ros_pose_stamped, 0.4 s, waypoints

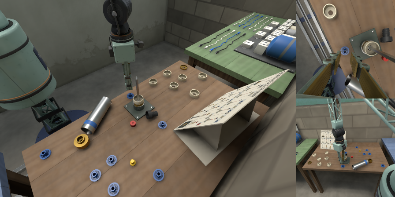R 419 -416 104, 0 0 -100, -51 -86 0, 34. Camera 136 -888 584, 44 50 -74, 75 -67 0
pose: {position: {x: 0.4191, y: -0.4157, z: 0.1043}, orientation: {x: -0.964, y: 0.265, z: 0.003, w: 0.002}}
gripper: {position: 0.0339}

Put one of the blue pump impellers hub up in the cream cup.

pose: {position: {x: 0.4195, y: -0.4129, z: 0.0644}, orientation: {x: -0.973, y: 0.232, z: -0.003, w: 0.000}}
